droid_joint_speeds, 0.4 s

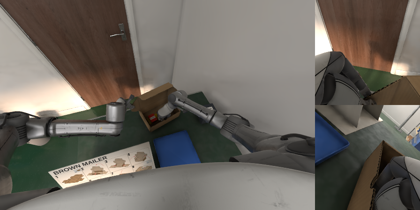R joints 25 26 -45 82 74 -69 -75, 497 -110 18, -1 2 -100, -30 95 2, 0, tips 18 44 134, 18 54 135, 7 48 68, -11 47 61. L joints 46 44 -90 118 5 -77 153, 540 81 189, 20 -49 -85, -78 -61 16, 0, tips 18 -44 133, 18 -58 133, 7 -49 68, -11 -47 60. Torso joints 927. Base. Head -9 57. Camera 120 -10 832, 53 -8 -84, -15 -99 0

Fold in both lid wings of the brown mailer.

[0.00, 0.00, 0.00, 0.00, 0.00, 0.00, 0.00, 1.00, 0.000, 0.000, 0.000, 0.000, 0.000, 0.000, 0.000, 0.000, 0.000, 0.000, 0.000, 0.000, -0.34, -0.42, 0.36, -0.07, -0.10, -0.67, 0.05, 1.00, 0.000, 0.000, 0.000, 0.000, 0.000, 0.000, 0.000, 0.000, 0.000, 0.000, 0.000, 0.000, -0.001, 0.000, 0.000, 0.000, 0.00, 0.00]
